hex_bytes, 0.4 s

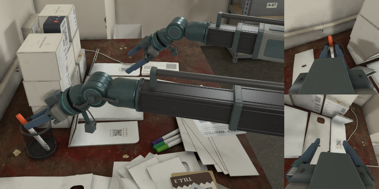R -43 540 983, -68 68 28, 7 -32 95, 80. L -293 513 600, -81 57 18, 22 1 98, 24. Camera 621, 0 58 82, 100 0 0

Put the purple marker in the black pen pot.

8008008008008008000007358306147BE88976DA7F
